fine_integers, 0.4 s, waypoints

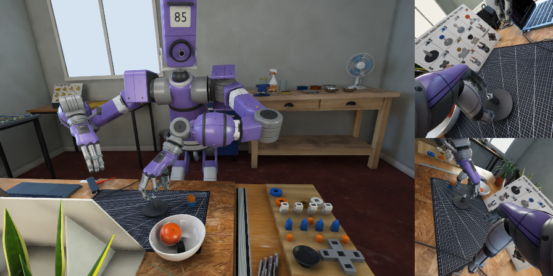R 417 -258 171, 0 -1 -100, 70 71 -1, 96, tips 15 -12 123, 21 106 124, 4 106 125, -13 107 122. L 466 -28 88, 4 -3 -100, -80 60 -5, 58, tips 15 -10 124, 24 -84 125, 6 -84 125, -10 -40 65. Base. Camera 1081 223 479, -94 -11 -32, -11 99 -4
41652,-25835,17074,11928,29052,-100,9600,1506,-1212,12304,2107,10573,12421,398,10639,12530,-1252,10679,12159,46638,-2799,8789,-13872,27976,-682,5838,1474,-1024,12431,2365,-8373,12526,650,-8352,12524,-1037,-4046,6549,0,0,0

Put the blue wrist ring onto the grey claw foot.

41641,-25816,17086,11927,29049,-103,9600,1492,-1200,12307,2112,10562,12425,393,10631,12533,-1256,10666,12164,45723,3967,11504,-13752,28040,-483,5836,1481,-1033,12433,2378,-8415,12522,653,-8364,12529,-1039,-4045,6559,-6,2,0
